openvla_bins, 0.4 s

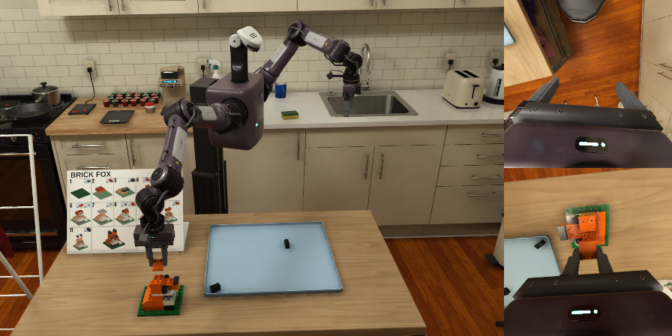R -283 281 1358, 2 89 45, -100 3 -2, 30. L 412 -250 1927, 1 89 45, 30 -43 85, 110. Base. Camera 993, -2 -90 -44

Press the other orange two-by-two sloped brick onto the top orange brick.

126 143 132 128 128 128 0 128 128 128 128 128 128 255 128 128 128
